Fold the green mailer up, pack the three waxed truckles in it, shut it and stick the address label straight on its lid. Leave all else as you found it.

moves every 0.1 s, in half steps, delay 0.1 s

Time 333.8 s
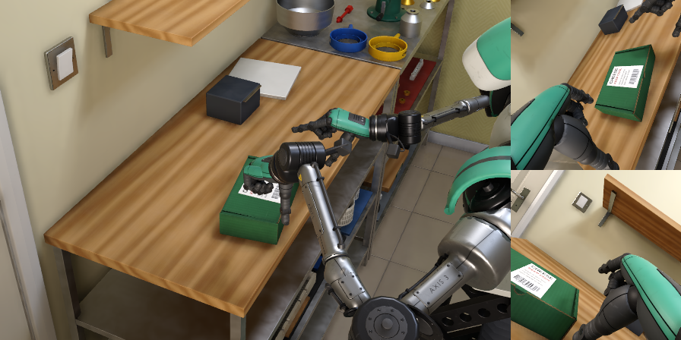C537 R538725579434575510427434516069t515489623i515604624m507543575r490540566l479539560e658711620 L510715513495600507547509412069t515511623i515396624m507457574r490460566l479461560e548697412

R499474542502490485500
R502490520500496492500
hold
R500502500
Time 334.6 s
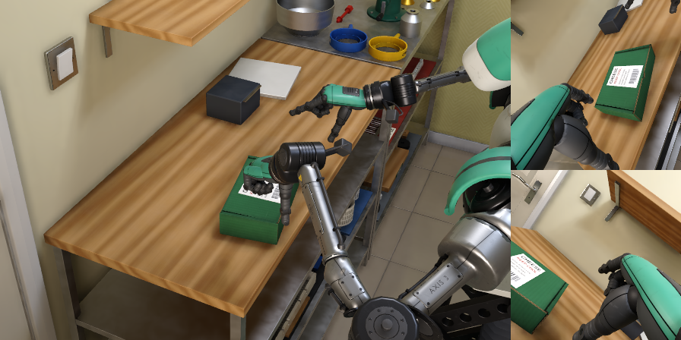C537 R538720588443582506419443509069t515489623i515604624m507543575r490540566l479539560e661698625 L510715513495600507547509412069t515511623i515396624m507457574r490460566l479461560e548697412

hold
hold
hold
hold
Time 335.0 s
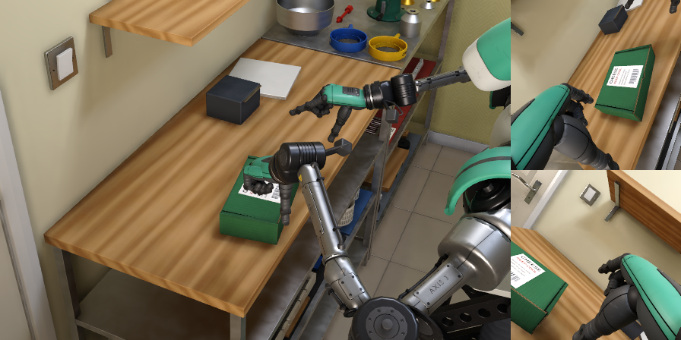C537 R538720588443582506419443509069t515489623i515604624m507543575r490540566l479539560e661698625 L510715513495600507547509412069t515511623i515396624m507457574r490460566l479461560e548697412

done
